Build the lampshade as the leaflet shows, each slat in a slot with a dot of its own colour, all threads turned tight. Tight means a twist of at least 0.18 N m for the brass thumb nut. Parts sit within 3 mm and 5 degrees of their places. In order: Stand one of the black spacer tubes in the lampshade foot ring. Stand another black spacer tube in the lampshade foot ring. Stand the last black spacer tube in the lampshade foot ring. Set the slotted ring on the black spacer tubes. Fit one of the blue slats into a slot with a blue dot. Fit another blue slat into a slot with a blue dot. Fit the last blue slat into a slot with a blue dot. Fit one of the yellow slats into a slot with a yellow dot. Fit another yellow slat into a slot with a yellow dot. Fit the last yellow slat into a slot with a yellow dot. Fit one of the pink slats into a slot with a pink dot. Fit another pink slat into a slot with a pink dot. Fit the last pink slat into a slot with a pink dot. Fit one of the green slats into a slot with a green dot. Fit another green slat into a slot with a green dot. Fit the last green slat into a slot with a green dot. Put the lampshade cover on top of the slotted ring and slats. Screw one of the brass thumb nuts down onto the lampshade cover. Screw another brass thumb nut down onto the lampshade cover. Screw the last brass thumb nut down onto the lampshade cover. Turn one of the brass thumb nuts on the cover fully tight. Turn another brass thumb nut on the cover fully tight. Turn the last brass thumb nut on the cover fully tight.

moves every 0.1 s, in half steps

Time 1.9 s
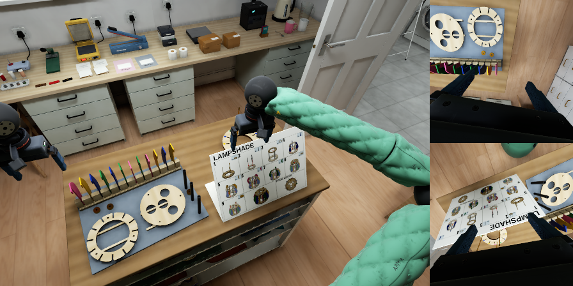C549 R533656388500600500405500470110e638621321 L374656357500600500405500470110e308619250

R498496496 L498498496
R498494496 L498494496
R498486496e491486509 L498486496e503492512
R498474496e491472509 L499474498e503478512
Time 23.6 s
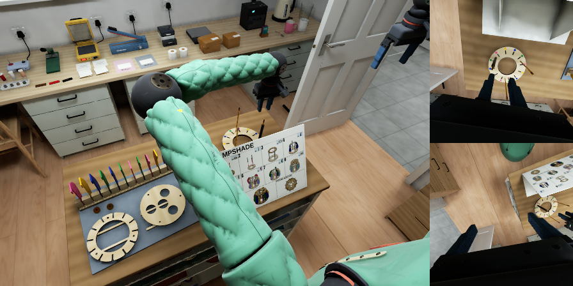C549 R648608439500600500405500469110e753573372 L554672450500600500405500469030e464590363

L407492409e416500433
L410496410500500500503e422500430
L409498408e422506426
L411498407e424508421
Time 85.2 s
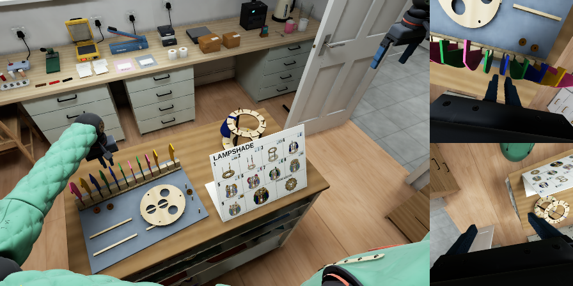C549 R647608438500600500405500469110e754574372 L401700394500600500412500452015e406618269

L502554499
L502540499e503506530
L502524499
L503508497
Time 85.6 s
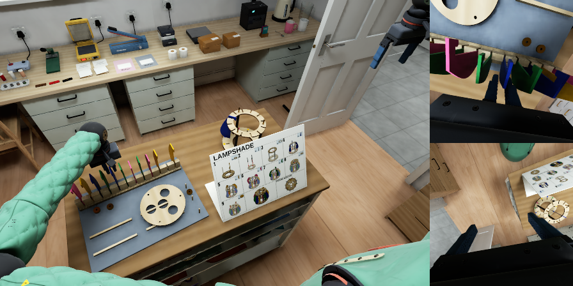C549 R647607438500600500405500469110e754573372 L401709394500600500412500452015e406620271

L503502497500500500497
hold
L502494499500500500485
hold
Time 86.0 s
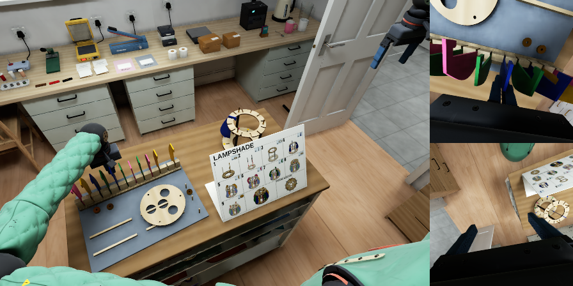C549 R647607438500600500405500469110e754574372 L401710394500600500412500452003e406620271

L502496499
hold
hold
hold
L503472497
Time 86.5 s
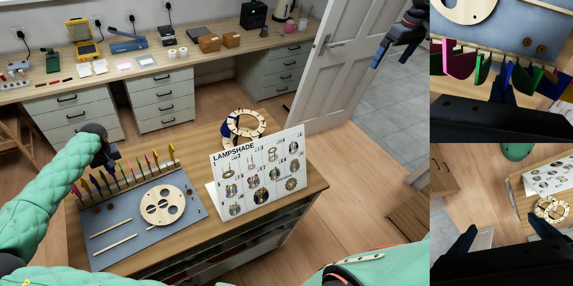C549 R647608438500600500405500469110e754574372 L401710394500600500412500452003e406620271

L504448498
L502422499
L502406499
L502386499e503470501
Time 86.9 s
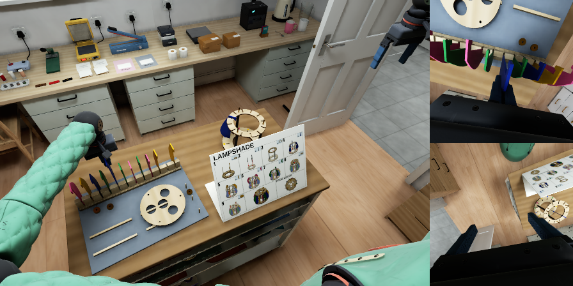C549 R647607438500600500405500469110e754574372 L400694394500600501412501452003e405618269

L504376498e503466507
L503370497e504464509
L507368501498502501500
L530382513498506501500
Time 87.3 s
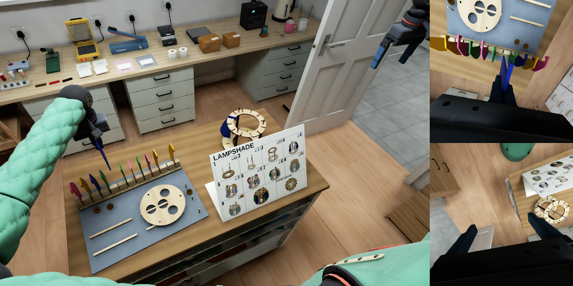C549 R647607438500600500405500469110e754574372 L401668395500600500412500453003e406611267

L562404529500514500500
L593442545500522500500e511468563
L612476556500526500500e514474577
L621496561500528500500e517480589
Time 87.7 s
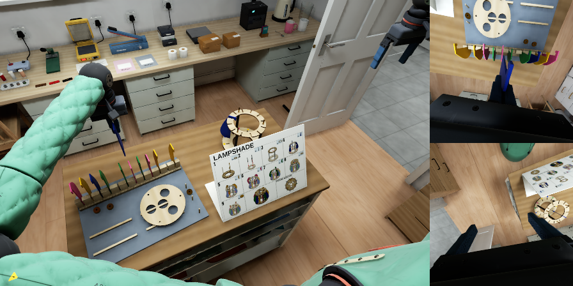C549 R647607438500600500405500469110e754574372 L420658404500600500406500467003e408605276

L623498560500528500500e520482590
L621498557500528500500e523484593
L620496555500528500500e527486596
L621498557502528499500e532482598
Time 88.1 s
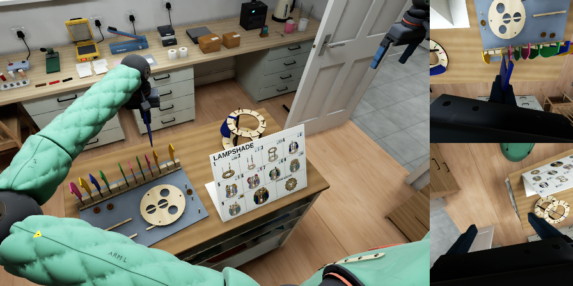C549 R648608439500600500405500469110e754574372 L445659417499600500401499486003e412601292

L620498559502528499500
L621498561502528499500
L620500559500528500500e545492607
L617500558500528500500e550488604
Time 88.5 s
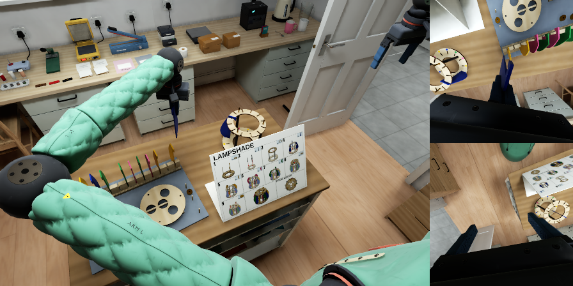C549 R648608439500600500405500469110e754574371 L469659430500600500400500506003e419598309

L622498558500530500500e557490608
L619498557502528499500e559496605
L619498557502528499500e564502605
L616498556500528500500e569502602
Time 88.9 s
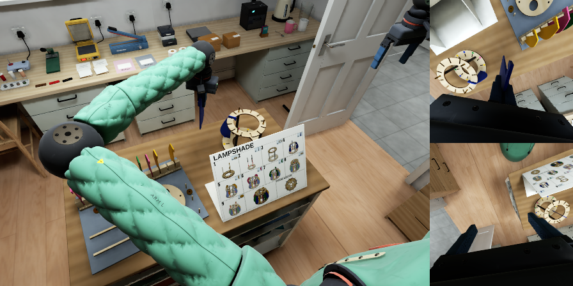C549 R648608439500600500405500469110e754574371 L494659442500600500404500527003e430596329

L616498556500528500500e576502603
L615498557502528499500e582502601
L616500556502528499500e585508597
L619498557502528499500e591512597
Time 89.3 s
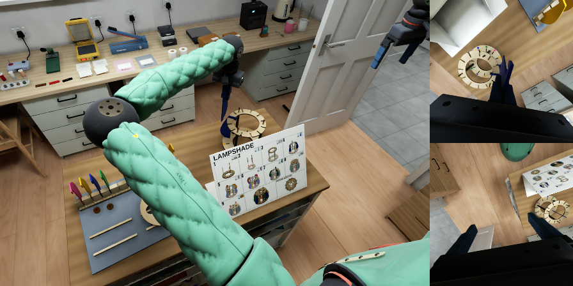C549 R648608439500600500405500469110e754574371 L515660453500600500410500543003e444595347

L619498557500528500500e596514592
L614498555500528500500e600514588
L616498556502528499500e606518587
L617498558502528499500e613518582
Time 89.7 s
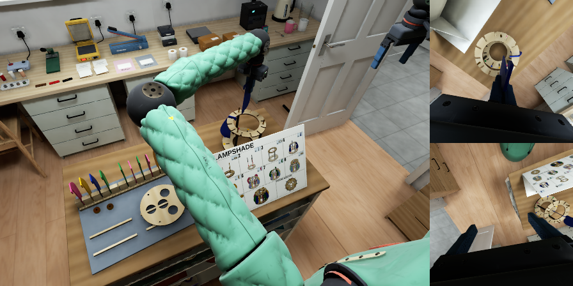C549 R648608439500600500405500469110e754573371 L543660467500600500422500562003e463596364

L617500558502528499500e617522578
L615506557502530499500e623526575
L603520552502528499500e616534565
L576558535502520499500e590550551
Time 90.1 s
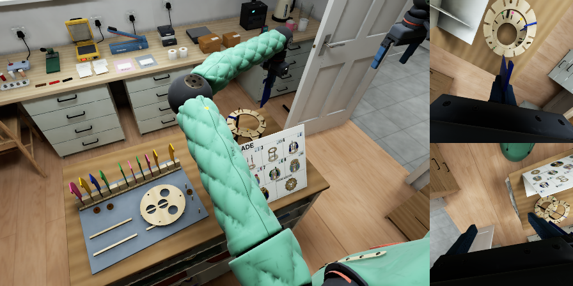C549 R648608439500600500405500469110e754573371 L566663479500600499436501577003e485599377

L540592519503508501500e556568536
L511614506e531576523
L497618499e525574521
L496614495e520570515
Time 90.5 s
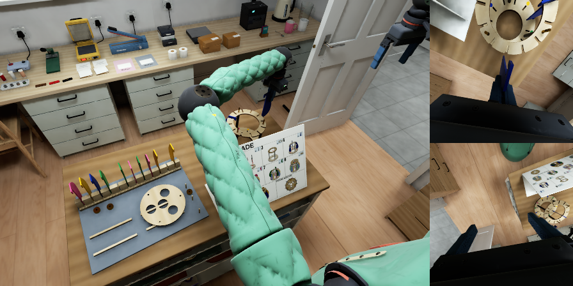C549 R648608439500600500405500469110e753573372 L569687481500600500437500578003e490610381

L497606495e523572516
L497582495e521560512
L497560495
L495538494
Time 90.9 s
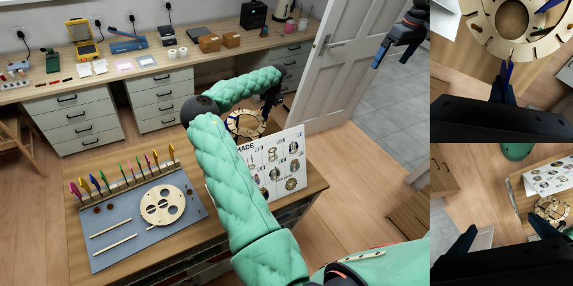C549 R648608439500600500405500469110e754573371 L569704480500600500437500578003e491620383

L495526494
L494510496
hold
L498498496
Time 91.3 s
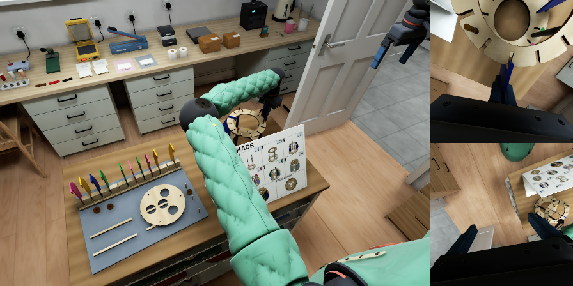C549 R648608439500600500405500469110e753573371 L568706480500600500437500578003e490622382

hold
hold
hold
L497496497
L496496495
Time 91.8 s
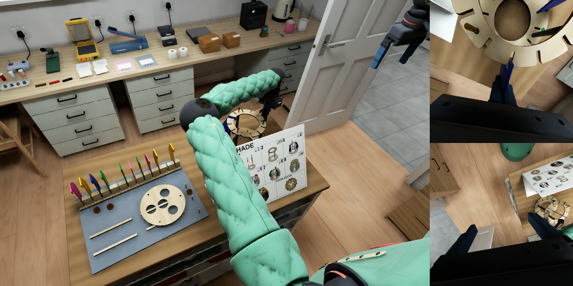C549 R648608439500600500405500469110e753573371 L568706480500600500437499578003e490622382

L496496495
hold
hold
L498496496
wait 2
L496498495
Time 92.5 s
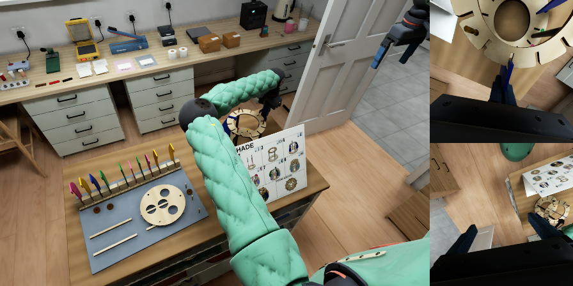C549 R648608439500600500405500469110e753573371 L568706480500600500437499578003e490622382

L493500494
L490502492
L486502489
L482504484
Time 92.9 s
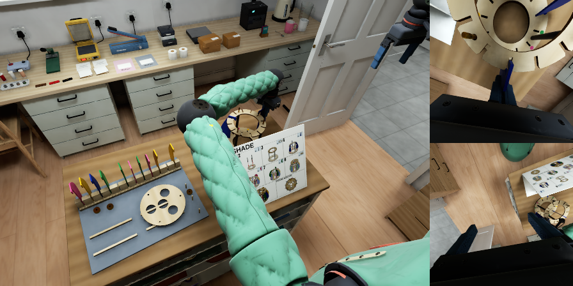C549 R648608439500600500405500469110e753573371 L566707479500600500437499578003e488623381

L478504481
L481504482e501510502
L485504487
L492504493
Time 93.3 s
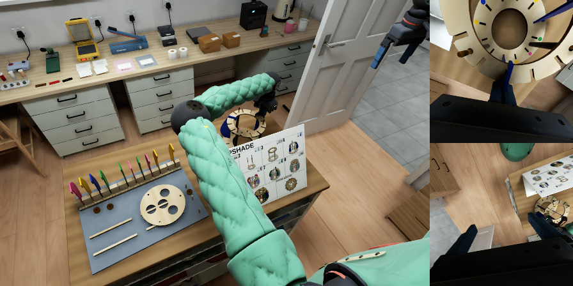C549 R648608439500600500405500469110e753573371 L563709476500600500437499578003e484622380

L497506495
L500504496
hold
hold
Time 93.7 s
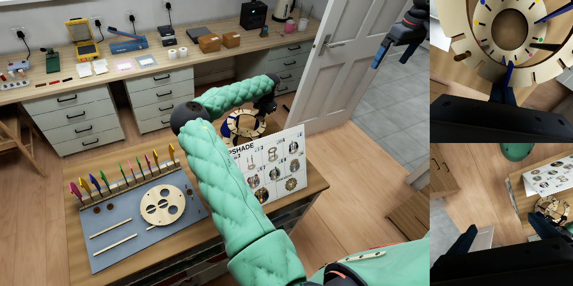C549 R648608439500600500405500469110e753573371 L562710476500600500437500578003e484623380

hold
L499500498
L499502498
L498504496
L498504496
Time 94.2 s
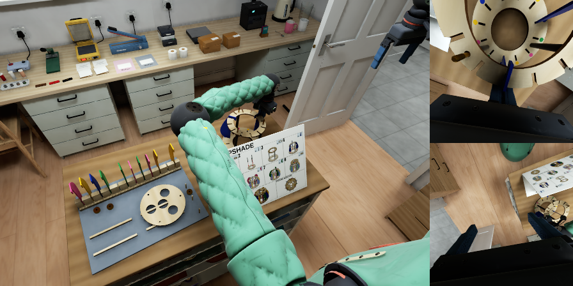C549 R648608439500600500405500469110e753573371 L562711476500600500437500578003e484624380

hold
hold
hold
L498496496500500500515
hold
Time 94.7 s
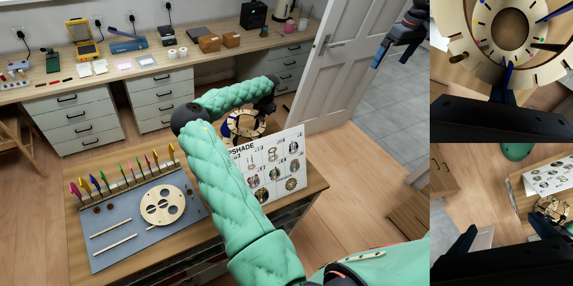C549 R648608439500600500405500469110e753573371 L562712476500600500437500578003e484624380

hold
hold
hold
L499498498
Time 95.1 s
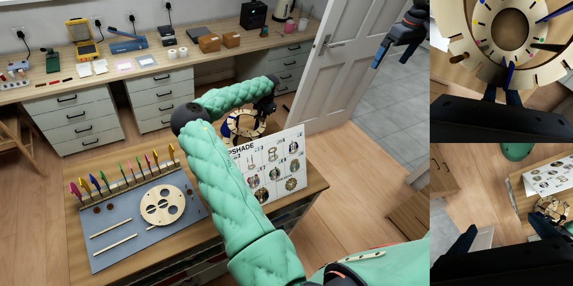C549 R648608439500600500405500469110e753573371 L562712476500600500437500578018e484624380

hold
hold
hold
L498474496
L498448496
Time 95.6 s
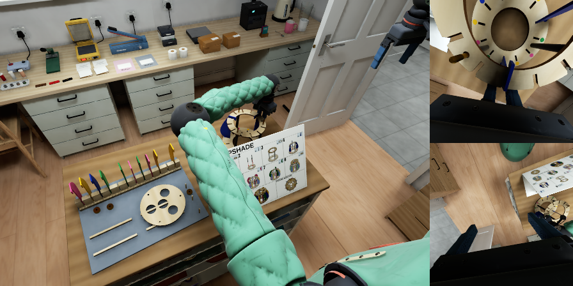C549 R648608439500600500405500469110e753573371 L562711476500600500437500578018e484624380

L499416498e510464502
L495398494e507454501
L475390485500496500500e490454493
L451404474500490500500e466460478
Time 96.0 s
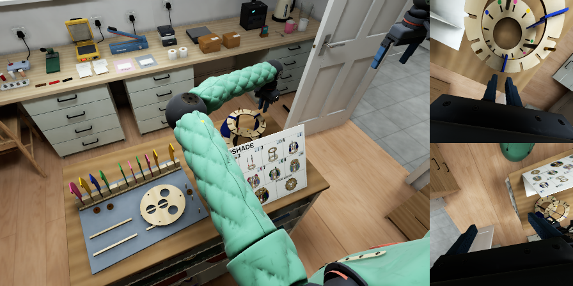C549 R648608439500600500405500469110e753573371 L561692475500600500437499577018e480613377

L419436458500482500500e439476464
L396466447499476498500e424486454
L381490438499474498500e416496446
L382496440500474500500e419502443
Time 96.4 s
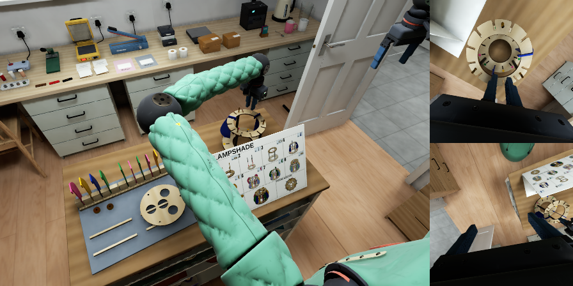C549 R648608439500600500405500469110e753573372 L542683465500600501426500567018e463607366

L383498437498474501500e421504439
L383498437498474501500e424504436
L383498437500474500500e427502432
L384498439500474500503e431506431
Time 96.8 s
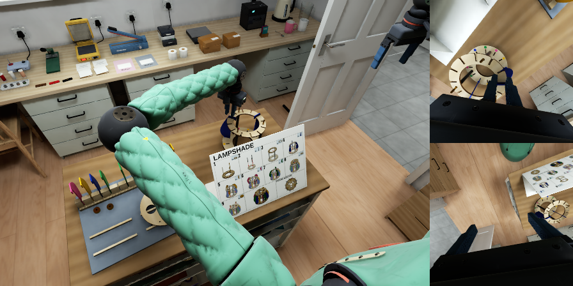C549 R648608439500600500405500469110e754574371 L518684453500600501415499552018e445606351

L381496438499472498500e434508429
L381498438497472499500e437512426
L381500438498474501500e441512424
L384498439500474500500e449508427
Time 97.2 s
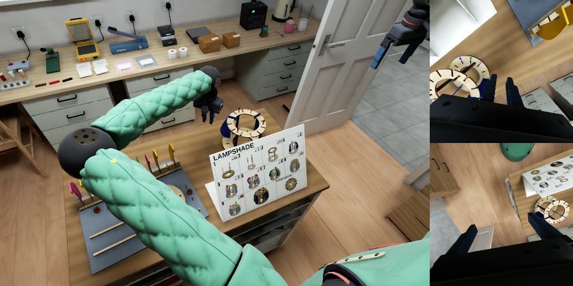C549 R648608438500600500405500469110e754574371 L494684441500600500406500535021e430606333

L383496437500474500500e452506425
L386496438500474500500e458508427
L386498438500474500500
L384498439500474500500
